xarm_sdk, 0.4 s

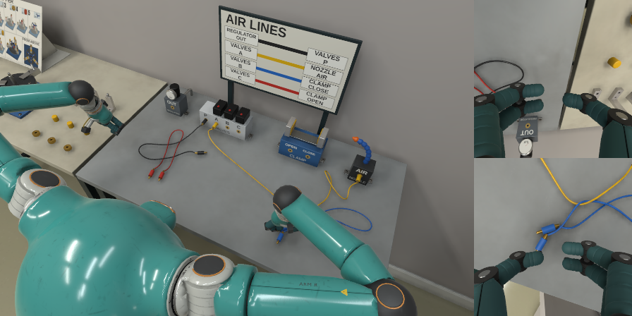R 361 -314 69, 24 -4 -97, 52 -84 17, 23, tips 0 -20 129, 12 19 130, -12 19 130. L 413 400 122, 31 13 -94, -2 99 13, 23, tips 0 21 130, 12 -19 131, -12 -19 131. Base. Camera -128 -370 943, 58 28 -76, 45 -89 2
right.set_servo_cartesian([361.2, -313.6, 68.7, 170.0, -10.4, 33.8])
right.set_gripper_position(152)
right.move_thumb(0.0, -20.5, 129.4)
right.move_index(11.5, 19.2, 130.4)
right.move_middle(-11.5, 19.3, 130.3)
left.set_servo_cartesian([412.6, 400.3, 122.1, 172.3, 18.1, 178.9])
left.set_gripper_position(155)
left.move_thumb(0.0, 20.8, 129.7)
left.move_index(11.5, -19.1, 130.5)
left.move_middle(-11.5, -19.5, 130.9)
base.move(0.0, 0.0, 0.0)

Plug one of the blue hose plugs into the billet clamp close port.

right.set_servo_cartesian([348.0, -303.4, 55.8, 176.7, -12.0, 6.0])
right.set_gripper_position(151)
right.move_thumb(0.0, -20.4, 129.4)
right.move_index(11.5, 19.1, 130.5)
right.move_middle(-11.5, 19.2, 130.3)
left.set_servo_cartesian([412.6, 400.2, 122.3, 172.3, 18.1, 178.9])
left.move_thumb(0.0, 20.7, 130.6)
left.move_index(11.5, -19.1, 131.1)
left.move_middle(-11.5, -19.4, 131.0)
base.move(0.2, -0.2, 0.0)
